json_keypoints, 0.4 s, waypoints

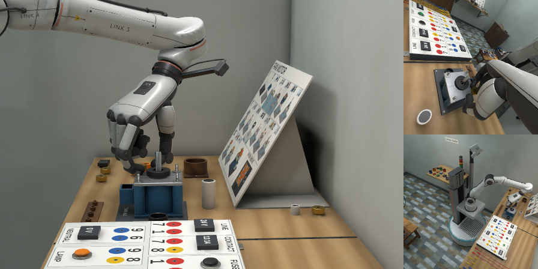R 520 177 77, 0 -1 -100, -64 -77 1, 8, tips 25 46 155, 25 90 157, 9 62 105, -14 57 94, -30 55 84. Base. Camera 673 -1045 390, -4 98 -19, 100 4 0
{"arm": {"points": [520.3, 177.7, 197.0, 529.5, 187.7, 76.9, 511.3, 166.0, 77.1], "thumb": [25.5, 46.2, 154.7], "index": [25.2, 89.8, 156.9], "middle": [9.0, 61.9, 105.0], "ring": [-13.9, 57.1, 94.2], "little": [-30.4, 55.4, 84.3]}, "base": [0.0, 0.0, 0.000]}

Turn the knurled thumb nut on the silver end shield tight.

{"arm": {"points": [494.2, 167.4, 198.0, 503.6, 178.2, 78.0, 485.5, 156.7, 77.9], "thumb": [24.4, 45.8, 154.9], "index": [24.6, 87.0, 156.2], "middle": [8.9, 62.0, 105.1], "ring": [-13.9, 57.1, 94.3], "little": [-29.8, 56.0, 84.1]}, "base": [-0.2, -0.1, 0.000]}
